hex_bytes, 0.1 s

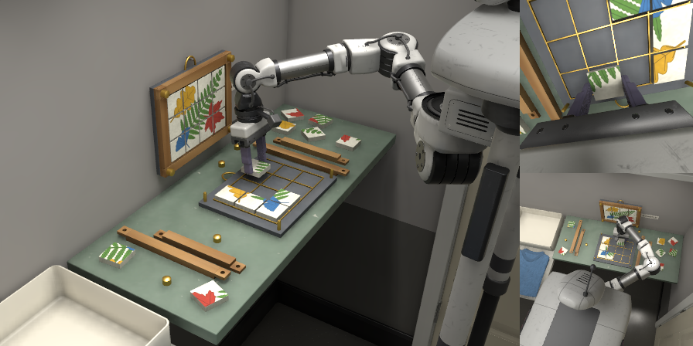R 2 773 1294, 12 99 -8, -53 -1 -85, 53. Base. Camera 827, 1 53 85, 100 -2 0

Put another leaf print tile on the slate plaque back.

8027FC8157FE80080E9C4800800800
